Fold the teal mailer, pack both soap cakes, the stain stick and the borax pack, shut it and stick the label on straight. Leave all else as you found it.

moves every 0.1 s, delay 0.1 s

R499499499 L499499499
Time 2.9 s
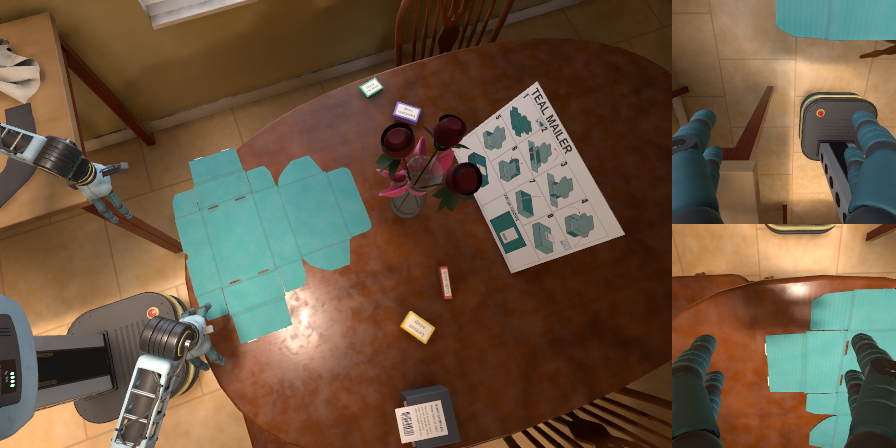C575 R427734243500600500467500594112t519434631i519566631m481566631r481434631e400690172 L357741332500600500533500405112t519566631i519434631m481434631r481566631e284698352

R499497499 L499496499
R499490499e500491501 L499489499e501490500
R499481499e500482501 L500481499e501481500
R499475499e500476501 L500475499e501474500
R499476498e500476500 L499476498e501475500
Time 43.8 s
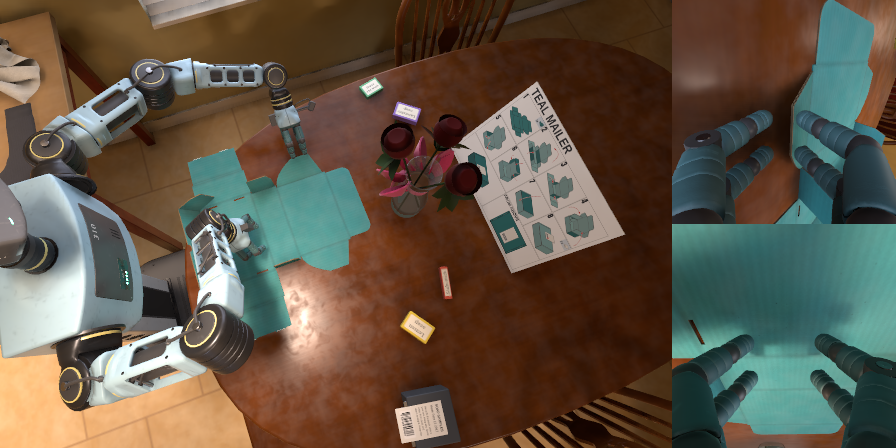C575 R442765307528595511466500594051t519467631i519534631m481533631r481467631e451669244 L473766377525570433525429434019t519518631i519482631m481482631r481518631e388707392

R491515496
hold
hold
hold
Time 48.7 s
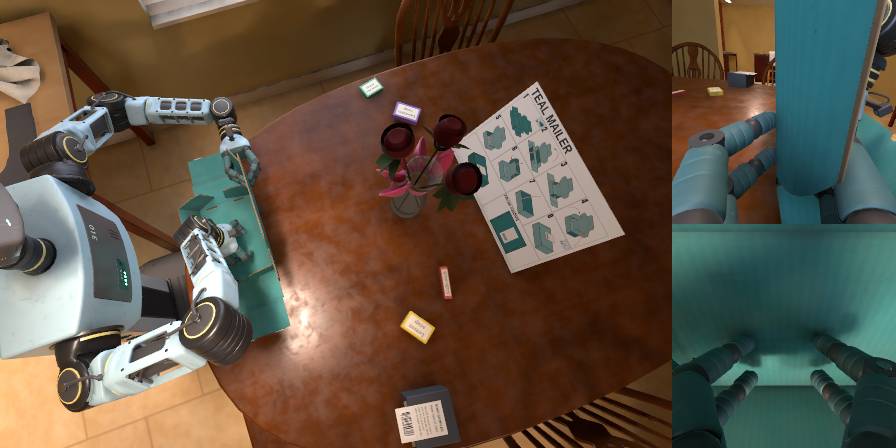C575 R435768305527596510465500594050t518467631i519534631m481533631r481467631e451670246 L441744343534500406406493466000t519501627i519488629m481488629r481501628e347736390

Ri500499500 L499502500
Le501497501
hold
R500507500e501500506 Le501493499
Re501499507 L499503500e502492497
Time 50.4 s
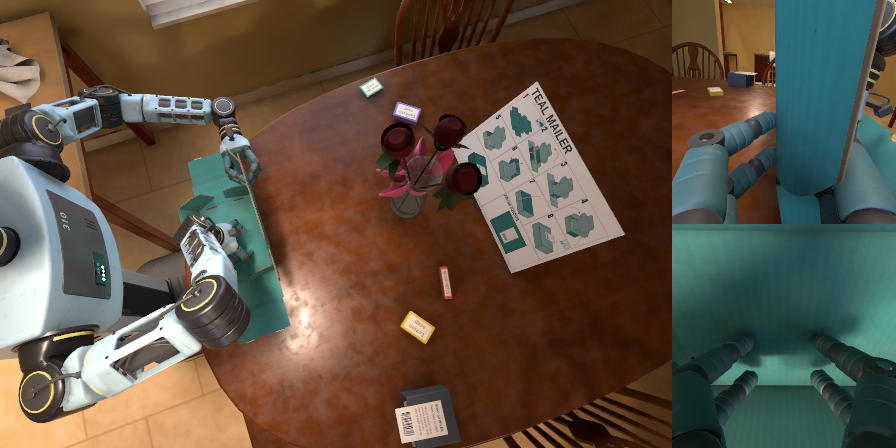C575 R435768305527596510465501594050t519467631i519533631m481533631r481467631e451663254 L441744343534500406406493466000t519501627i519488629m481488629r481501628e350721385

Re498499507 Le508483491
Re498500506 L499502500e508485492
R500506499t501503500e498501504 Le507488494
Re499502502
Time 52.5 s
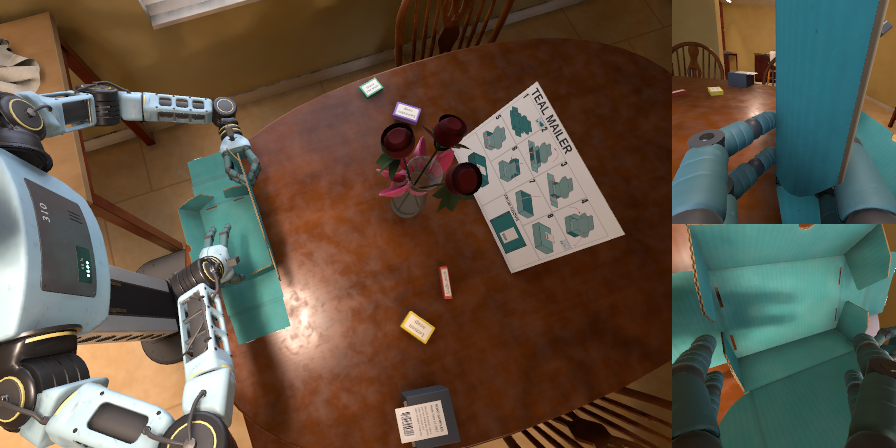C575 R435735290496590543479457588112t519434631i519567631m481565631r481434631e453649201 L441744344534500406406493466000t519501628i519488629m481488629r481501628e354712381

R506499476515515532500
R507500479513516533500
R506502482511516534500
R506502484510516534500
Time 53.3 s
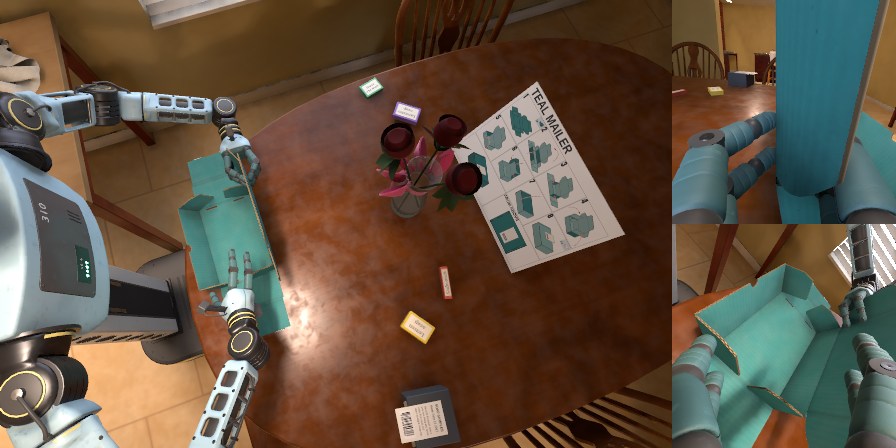C575 R438734277461555574549444567112t519434631i519567631m481566631r481434631e435667174 L441744344534500406406493466000t519501628i519488629m481488629r481501628e354712381

R505505488506516535500e492519497
R505504489506515534500e488522495
R504505490506515533500e482530494
R504504490506515532500e475535493
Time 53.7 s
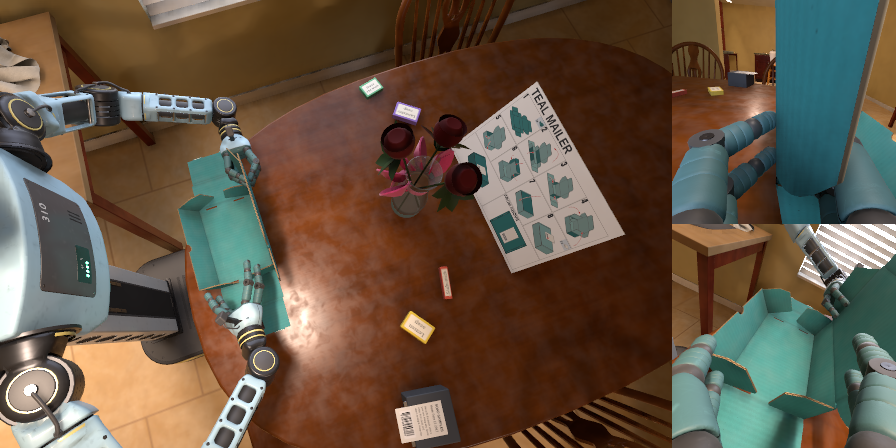C575 R440736273458533585579467552112t519434631i519567631m481566631r481434631e432673173 L441744344534500406406493466000t519501628i519488629m481488629r481501628e354712381

R503505489506515532500e469538493
R502504490504512525500e472530494 Lt500492496m500524487
R501503493
R500501497501503506500
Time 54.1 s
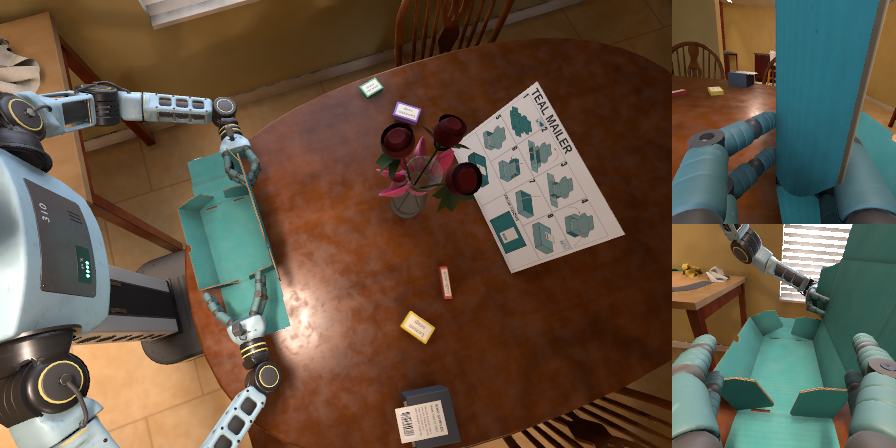C575 R442736270464513592593495537112t519434631i519567631m481566631r481434631e424684170 L441744344534500406406493466000t519501628i519488629m481488629r481501628e354712381

hold
hold
hold
R499500500
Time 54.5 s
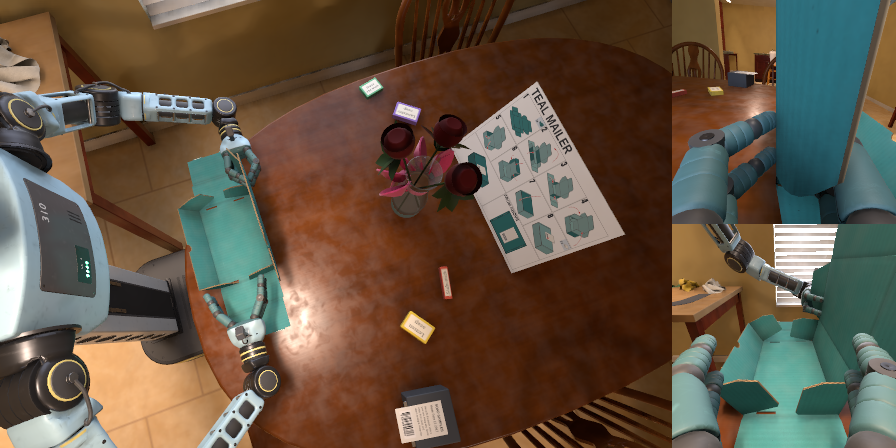C575 R442737269466510594594500534112t519434631i519567631m481566631r481434631e422686170 L441744344534500406406493466000t519502628i519488629m481488629r481501628e354712381

hold
R499500501
hold
R499500501
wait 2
R494501507
R490502514500501500500e495510502
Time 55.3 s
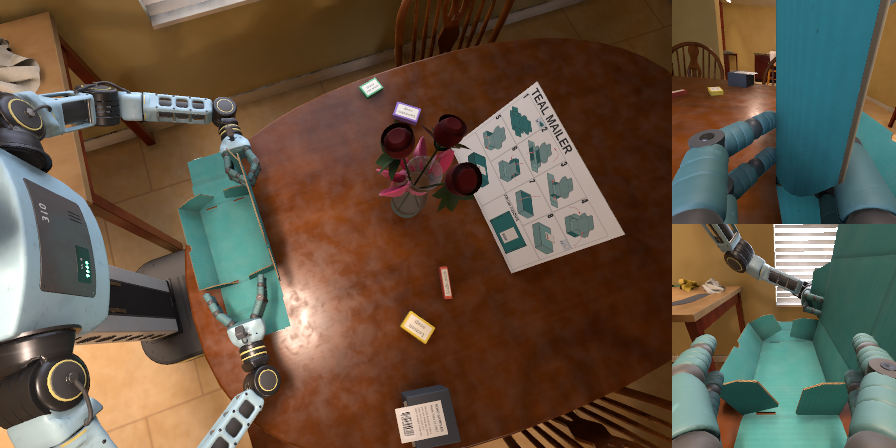C575 R442737270466510593594500534112t519434631i519567631m481566631r481434631e422686170 L441744344534500406406493466000t519502628i519488629m481488629r481501628e354712381

R487503519e493516504
R487505520e491519505
R488507520e492520507
R489509520e492521509
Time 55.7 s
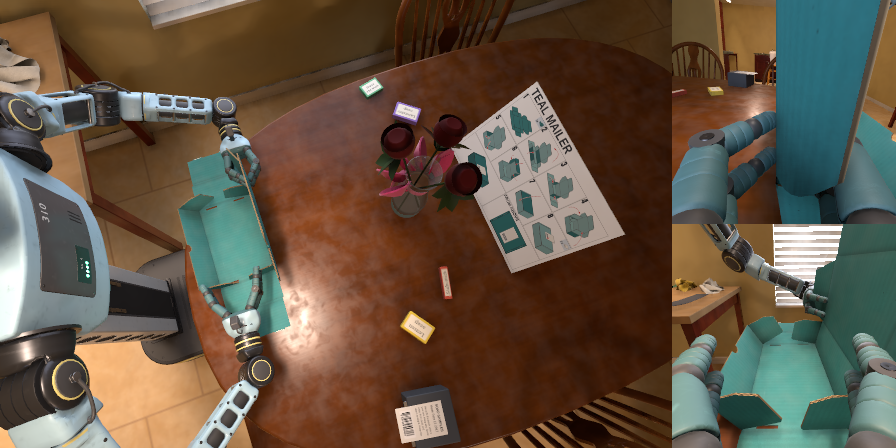C575 R438738276467510594594500534112t519434631i519567631m481566631r481434631e420690171 L441744344534500406406493466000t519502628i519488629m481488629r481501628e354712381

R490511520e492523511
R492514518e491524512
R495518513e490523513
R497521507e489521512
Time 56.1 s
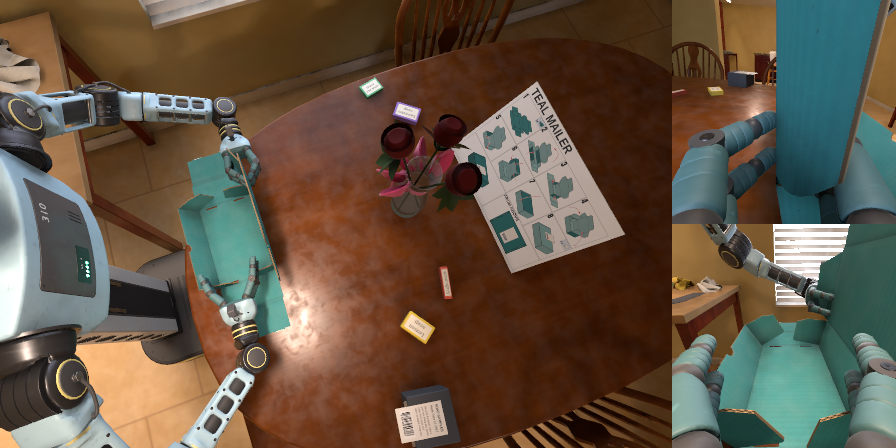C575 R435742282467510594594500534112t519434631i519567631m481566631r481434631e417698175 L441744344534500406406493466000t519502628i519488629m481488629r481501628e354712381

R499519503499501502500e492516510
R500514501498501503500
R500508500498501503500
hold
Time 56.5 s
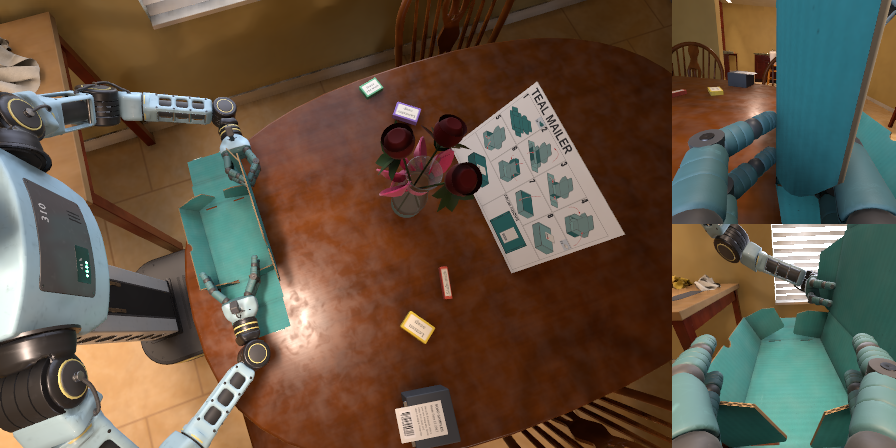C575 R435747283467510594594503533112t519434631i519567631m481566631r481434631e415703178 L441744344534500406406493466000t519502628i519488629m481488629r481501628e354712381

Li501521489r500476483
hold
hold
Rt500512500i500488500m500489500r500513501 L504502501498501507500t500496498i500511496m500512495r500487493
R500504500 L507502502496501513500t500501500i500501500m500499500r500499500
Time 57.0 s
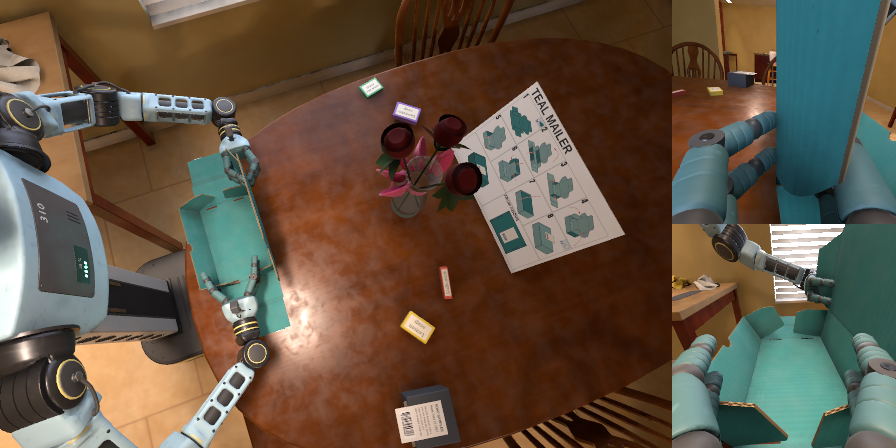C575 R435748283467511594594503533112t519435631i519566631m481565631r481434631e415703178 L441744343534500406406493466000t519502628i519488629m481488629r481501628e355712381

R501505502501500499500t500510499m500489499r500512500 L508502503495501515500t500502500i500498500m500498500r500502500
R502505505501499498500t500505499i500491499m500490499r500510499 L506502505496500512500t500504500i500496500m500496500r500504500
R503506507502499497500t500504499i500497499m500495500r500503499 L499501519497500507500t500514501i500489500m500489500r500515500
R504506509502500497500t500504500i500496500m500494501r500504500 L491501536499499504500t500530501i500476501m500477501r500531500
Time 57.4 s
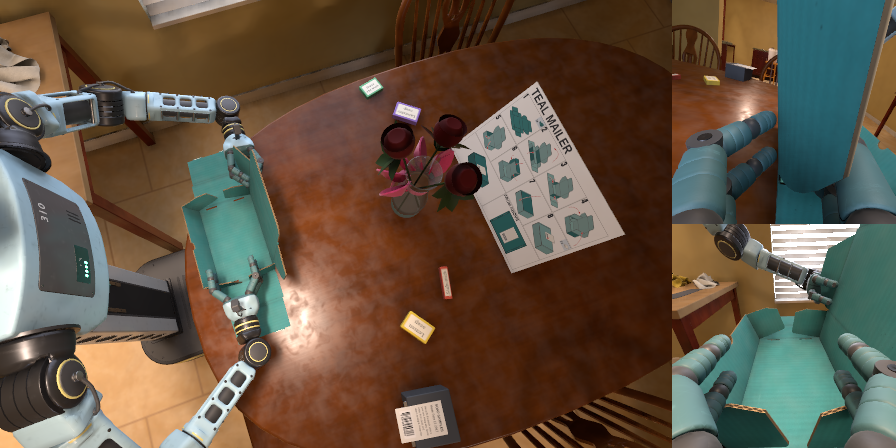C575 R436748284467511594594501533089t519448631i519553631m481553631r481448631e415704179 L443745345533500406408478468005t519506629i519485629m481485630r481506630e358712381

R504506509502500497500t500503500i500496500m500494501r500504500 L484501549500497502500t500533500i500482501m500482501r500534499
R504506510501500497500t500509501i500487501m500486501r500513501 L480502554501495501500t500520501i500490501m500490501r500520500
R504506509501500497500t500501500i500499500m500501500r500499500 L479503554502493501500t500504501r500506500
R505506508502500497500t500499500m500505499 L479503552503492499500r500498501
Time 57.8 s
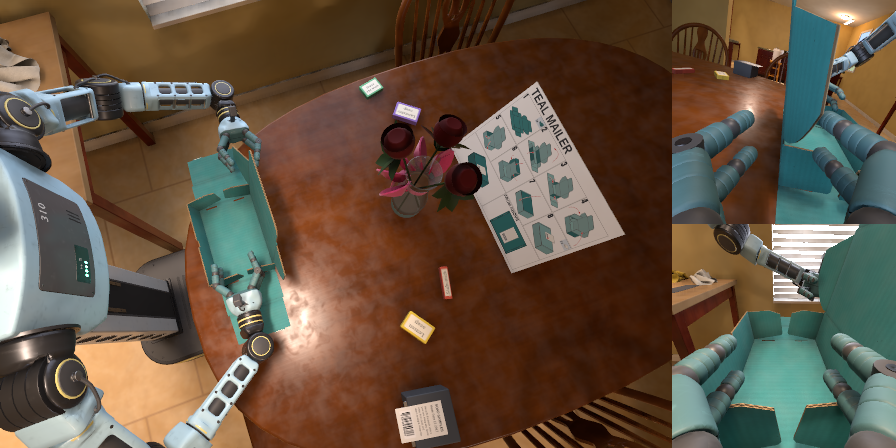C575 R437749288467511594594497534075t519454631i519545632m481543632r481457632e416706182 L438745360537501407410475464054t519537630i519467631m481467631r481536630e357710383

R505505508502500497500m500509498r500492499 L480503537507497491500t500496501
R505506508502500497500t500498500m500508499r500493499 L481503522512503481500
Ri500501500m500506499 L483502509516508474500e498494506
L484502505518509472500e496494506
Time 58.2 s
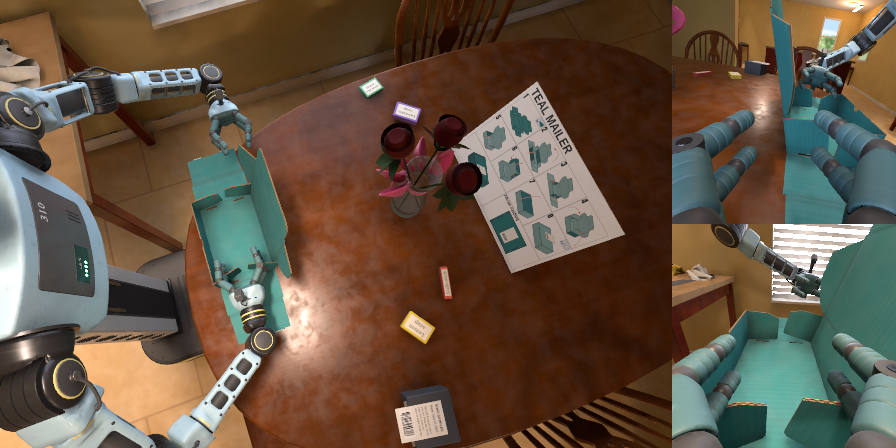C575 R439749291467511594594492534082t519451631i519549631m481550631r481450631e417708184 L432747373540505408409490460050t519533631i519467631m481467631r481533631e354707386

L484501503518510471500
L484501503518510471500
Rr500502501 L484501504518510471500
Rm500499501r500503501 L484501504519510471500
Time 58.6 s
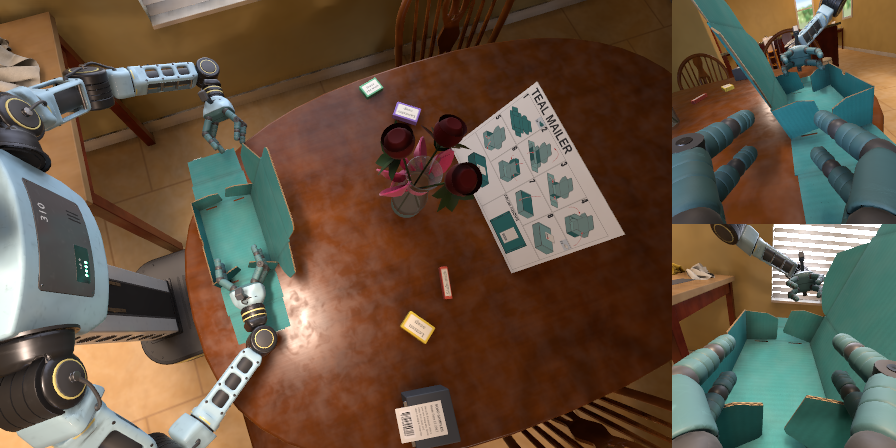C575 R439749291467511594594492534082t519451631i519549631m481553630r481447630e417709185 L426747374532512406408528472050t519533631i519467631m481467631r481533631e352705388

Rm500498501 L484501504519510471500
Rm500497501r500504501 L483501503519510472500
Rr500505501 L483502503518510472500
Rm500496500 L483502503518510472500e481490506
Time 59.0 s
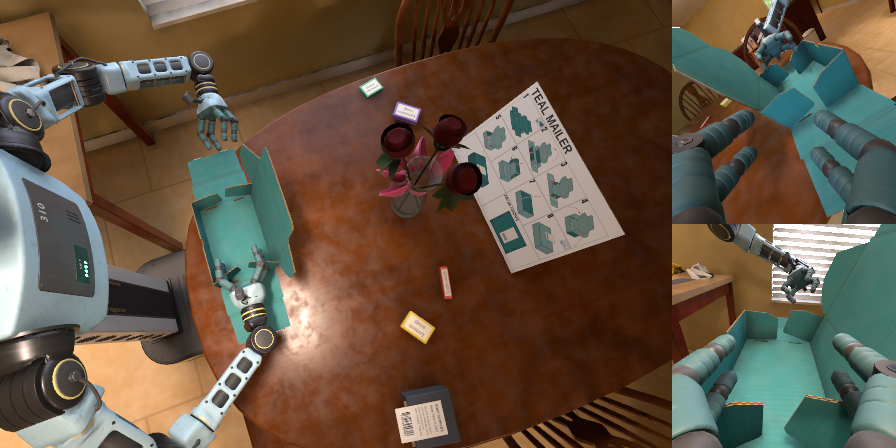C575 R439749291467511594594492534082t519451631i519549631m481552631r481448631e417708185 L420748375528523407421561492050t519533631i519467631m481467631r481533631e348704389

Rr500505501 L483502503518510471500e480488507
Rm500496500r500505501 L483502503518510471500
Rr500506501 L483502503519511472500
L482503503519511472500
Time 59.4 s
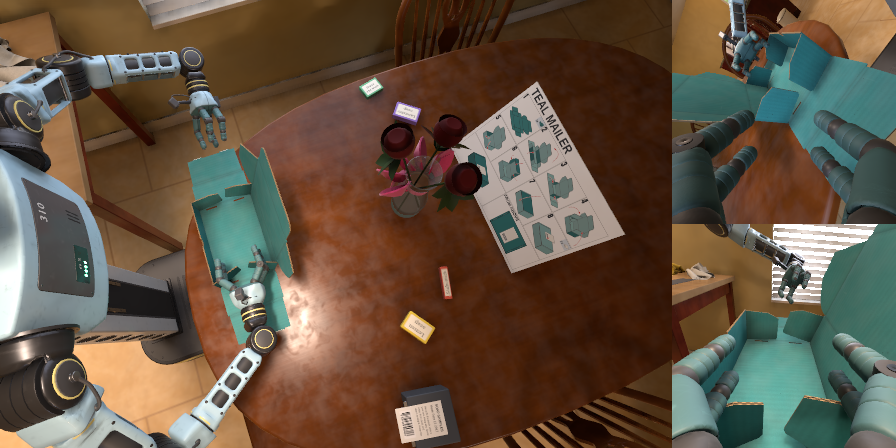C575 R439749291467511594594492534082t519451631i519549631m481549631r481449631e417708185 L414749377527533410446583515050t519533631i519467631m481467631r481533631e340700391

Rr500505500 L480506502520511473500
Rr500505500 L478509501520510474500
L477514499519508482500
L479518496515505491500
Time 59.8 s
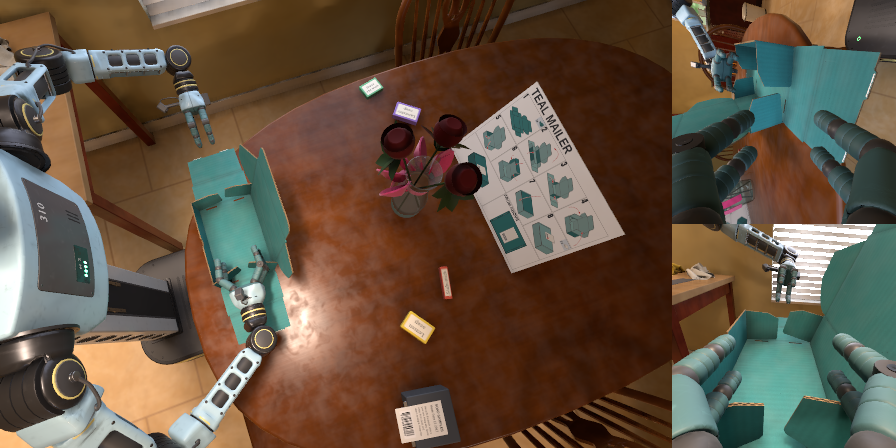C575 R439749291467511594594492534082t519451631i519549631m481549631r481452631e417708185 L407752378528545415477589539050t519533631i519467631m481467631r481533631e332695392

L485515496510502497500
Rr500502501 L493509497505501500500
hold
Rm500499501r500501501
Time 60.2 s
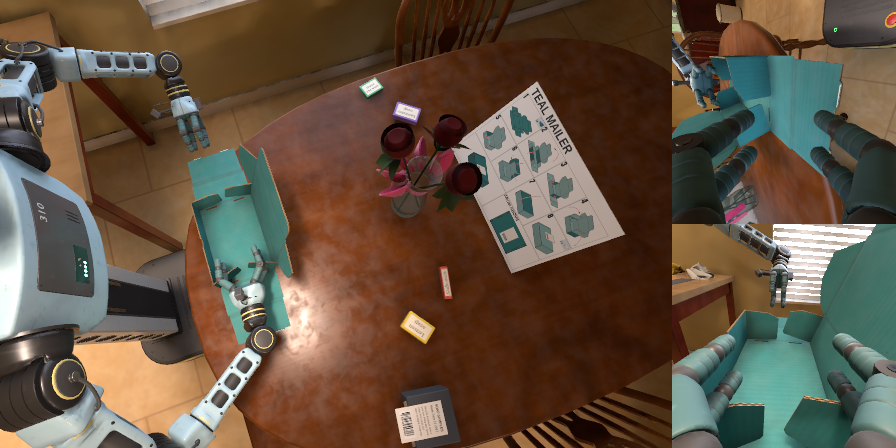C575 R439749291467511594594492534082t519451631i519549631m481549631r481452631e417708185 L402756377528553420483585550050t519533631i519467631m481467631r481533631e326692392

hold
hold
Rr500502500
hold
Rm500499500 L501501500
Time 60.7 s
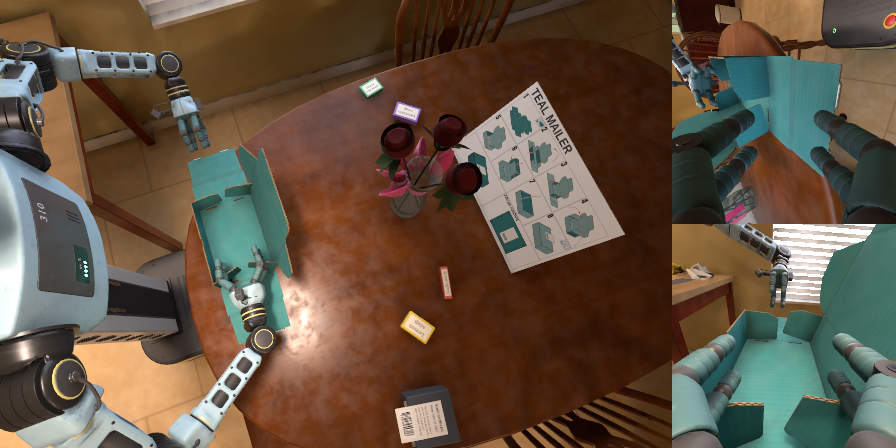C575 R439749291467511594594492534082t519451631i519549631m481549632r481451631e417708185 L402756377528553420482585550050t519533631i519467631m481467631r481533631e326692392

hold
R501505499r500501500
L501500500
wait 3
R501506499 L500501502490499497500t500512500i500488500m500488500r500512500
